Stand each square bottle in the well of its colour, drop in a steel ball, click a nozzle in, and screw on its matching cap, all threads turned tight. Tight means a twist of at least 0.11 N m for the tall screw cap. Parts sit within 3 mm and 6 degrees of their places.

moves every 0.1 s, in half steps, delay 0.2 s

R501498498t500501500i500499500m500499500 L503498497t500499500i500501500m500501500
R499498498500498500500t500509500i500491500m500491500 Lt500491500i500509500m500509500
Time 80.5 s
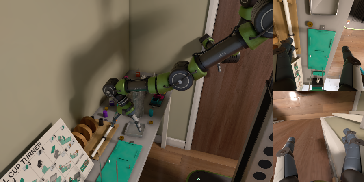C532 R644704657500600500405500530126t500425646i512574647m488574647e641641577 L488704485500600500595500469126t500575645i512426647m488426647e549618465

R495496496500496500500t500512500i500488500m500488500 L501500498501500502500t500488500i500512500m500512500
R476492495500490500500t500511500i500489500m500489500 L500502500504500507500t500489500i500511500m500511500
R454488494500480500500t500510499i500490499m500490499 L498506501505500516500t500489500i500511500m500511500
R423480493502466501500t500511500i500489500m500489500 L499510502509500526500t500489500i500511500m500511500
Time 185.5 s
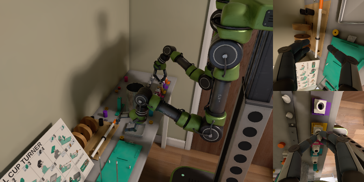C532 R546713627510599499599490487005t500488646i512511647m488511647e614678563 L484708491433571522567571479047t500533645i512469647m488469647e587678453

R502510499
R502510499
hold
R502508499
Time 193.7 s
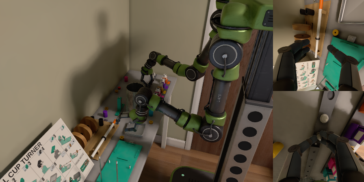C532 R524732644510599501599490504005t500489645i512511647m488510647e596673582 L484708491433571522567571479047t500533645i512469647m488469647e587678453

R519432401501456498500
R524432373501444498500
R529436356499436498500
R531440350498432499500
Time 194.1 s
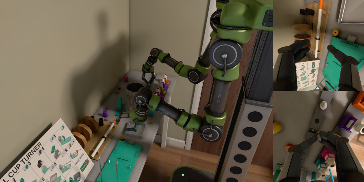C532 R527720630510599504596489526004t500489645i512511646m488509646e601676574 L484708491433571522567571479047t500533645i512469647m488469647e587678453

R531446349498430499500
R529456356498434499500
R527468368498440499500
R523488398498452499500
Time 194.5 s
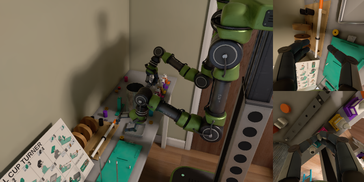C532 R531711605508599508578489561004t500489645i512511646m488509646e609678565 L484708491433571522567571479047t500533645i512469647m488469647e587678453

R516506427498466499500
R510516459498480499500
R504514480
R502510492
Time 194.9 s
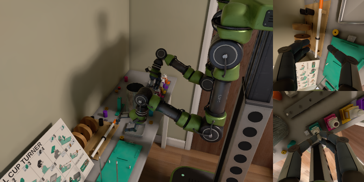C532 R534710592506599509563489577004t500489645i512511646m488509646e614678561 L484708491433571522567571479047t500533645i512469647m488469647e587678453

hold
hold
hold
hold
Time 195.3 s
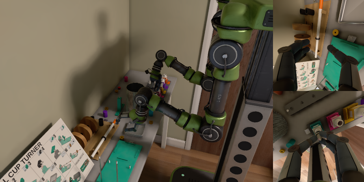C532 R534712590506599509561489579004t500489645i512511646m488509646e615678561 L484708491433571522567571479047t500533645i512469647m488469647e587678453

hold
R502498501
hold
hold
R502500501
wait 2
R504504501
R504510501498500499500
R504512501
R502510499
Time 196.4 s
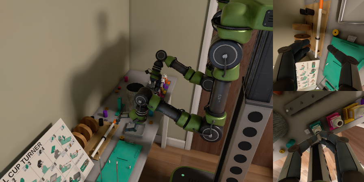C532 R535712591506599509561489578004t500489645i512511646m488509646e615678561 L484708491433571522567571479047t500533645i512469647m488469647e587678453

R502508499
R502508499
R502510499
R504512501
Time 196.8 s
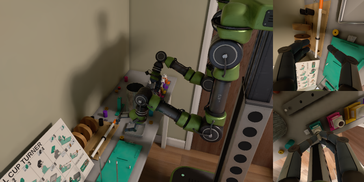C532 R535714591506599508561490579004t500489645i512510646m488509646e616678560 L484708491433571522567571479047t500533645i512469647m488469647e587678453

hold
hold
hold
R504514499
R504522499
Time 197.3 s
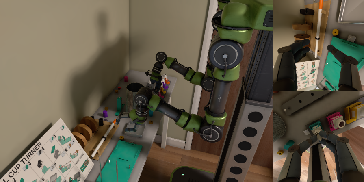C532 R535715591506599508561490579004t500489645i512510646m488509646e616678560 L484708491433571522567571479047t500533645i512469647m488469647e587678453

R506528500
R508534500
R510536501
R510540501
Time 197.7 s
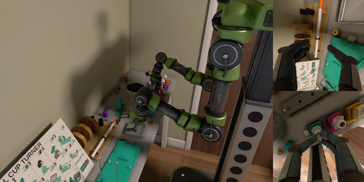C532 R535716591506599508561490579004t500488645i512510645m488508645e616678560 L484708491432571522567571479047t500533645i512469647m488469647e587678453

R510540501
hold
R506528500
R504516499
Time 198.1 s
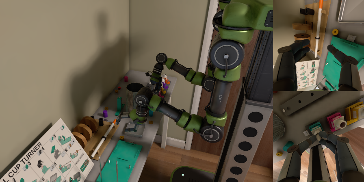C532 R535717591505599509561490579004t500488644i512509644m488508644e616678560 L484708491432570522567571479047t500533645i512469647m488469647e587678453

R502506499
R501500498
R502498499
R502500499
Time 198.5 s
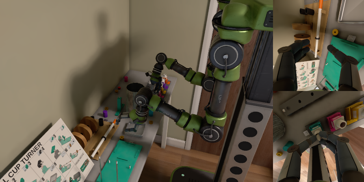C532 R535717591506599509561490579004t500488645i512510645m488508645e616678560 L484708491433571522567571479047t500533645i512469647m488469647e587678453

hold
hold
hold
hold
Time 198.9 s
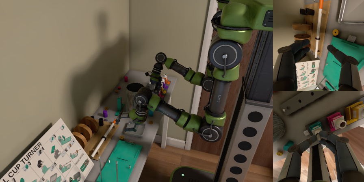C532 R535716591506599508561490579004t500488645i512510646m488508646e616678560 L483708491433571522567571479047t500533645i512469647m488469647e587678453

hold
hold
hold
hold
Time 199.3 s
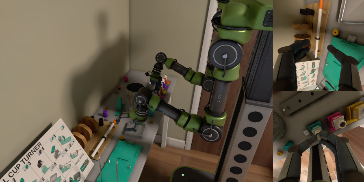C532 R535716591506599508561490579004t500488645i512510646m488508646e616678560 L484708491433571522567571479047t500533645i512469647m488469647e587678453

hold
Rt500502500
Rt500501500i500499500m500499500
Rt500499500i500501500m500501500
Rt500497500i500503500m500503500
Rt500496500i500504500m500505500
Ri500504500m500504500
Rt500499500i500504501m500504501
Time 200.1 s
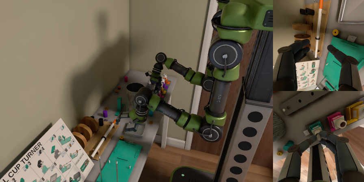C532 R535716591506599508561490579007t500486645i512511646m488509645e616678560 L484708491433571522567571479047t500533645i512469647m488469647e587678453

Rm500504501
R502496501t500499500
R500492500
R500482500i500501500
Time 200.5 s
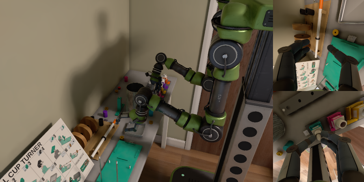C532 R535717591506599508561490579013t500484645i512514646m488513646e616678560 L484708491433571522567571479047t500533645i512469647m488469647e587678453

R500466500m500501500
R500456508502496501500
R497456530503490503500
R495472559507482504500
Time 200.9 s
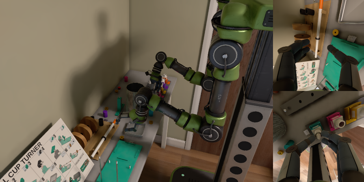C532 R535713591506599508561490579015t500483645i512515646m488515646e615678561 L484708491433571522567571479047t500533645i512469647m488469647e587678453

R495502591511474503500
R497530614518466501500
R502552630525458499500
R506558638530454499500
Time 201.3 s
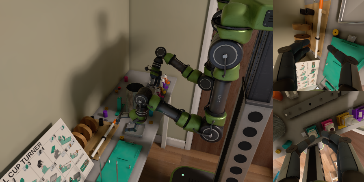C532 R534710602503599513552487585016t500483645i512516646m488516646e609678565 L484708491433571522567571479047t500533645i512469647m488469647e587678453

R509558643535450496500
R510552645536444492500
R513544648537434488500
R513534648536422486500
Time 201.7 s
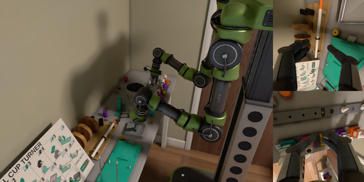C532 R534718623499596527531474591016t500483645i512516646m488516646e605677569 L484708491433571522567571479047t500533645i512469647m488469647e587678453

R515524643529410486500
R516516632521402486500
R517508624513398485500
R515502615503396482500
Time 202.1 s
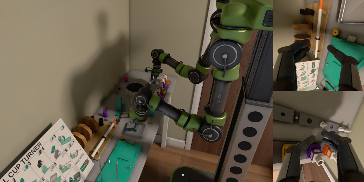C532 R536725649490589544489455589016t500483645i512516646m488516646e600675578 L484708491433571522567571479047t500533645i512469647m488469647e587678453

R516494607494396477500
R515488601488398471500
R514486592484400464500
R512488585483406461500
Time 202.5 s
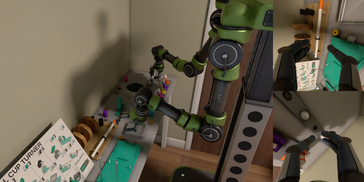C532 R538726669474590535437456564016t500483645i512516646m488516646e593669592 L484708491433571522567571479047t500533645i512469647m488469647e587678453

R513492573487414460500
R511502560491426466500
R509518540495444475500
R506530523498464485500
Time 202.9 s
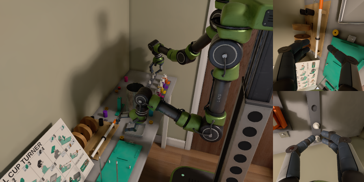C532 R540725686482598511403480517016t500483645i512516646m488516646e581652613 L484708492433571522567571479047t500533645i512469647m488469647e587678453

R503534509500482492500
R504530501
R502522499
R501514496
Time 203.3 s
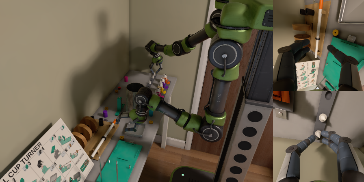C532 R541730690489599506401489497016t500483645i512516646m488516646e577645618 L484708491433571522567571479047t500533645i512469647m488469647e588678453

R501508496
hold
hold
hold
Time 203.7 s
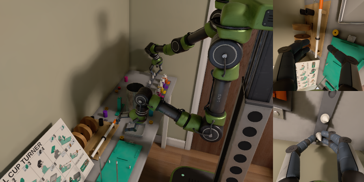C532 R542733690490599506401490496016t500483645i512516646m488516646e575642620 L484708491433571522567571479047t500533645i512469647m488469647e588678453

hold
hold
hold
R502496494
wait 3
